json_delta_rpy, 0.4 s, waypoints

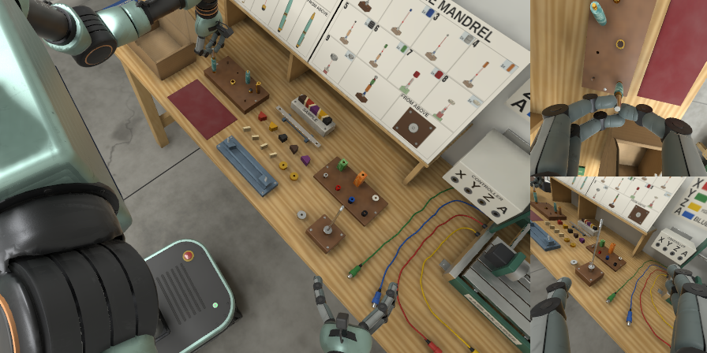R 408 -351 194, 75 55 -36, 66 -65 38, 126, tips 0 -75 146, 12 74 147, -12 74 147. L 506 430 108, 0 4 -100, -94 -33 -1, 0, tips 0 8 131, 12 -10 132, -12 1 128. Base. Camera 170 -336 927, 27 35 -90, 84 -54 4

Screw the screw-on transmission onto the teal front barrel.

{"right": {"position": {"x": 0.1, "y": 0.3, "z": 0.0}, "rotation": {"roll": 0.0, "pitch": -0.1, "yaw": 0.0}}, "left": {"position": {"x": 5.0, "y": 0.9, "z": -0.8}, "rotation": {"roll": -0.7, "pitch": 1.9, "yaw": -45.2}, "thumb": {"thumb_x": 0.0, "thumb_y": -14.0, "thumb_z": -10.9}, "index": {"index_x": 0.0, "index_y": 19.0, "index_z": -12.0}, "middle": {"middle_x": 0.0, "middle_y": 5.3, "middle_z": -4.7}}, "base": {"forward": -0.2, "left": 0.2, "turn_left": 0.0}}
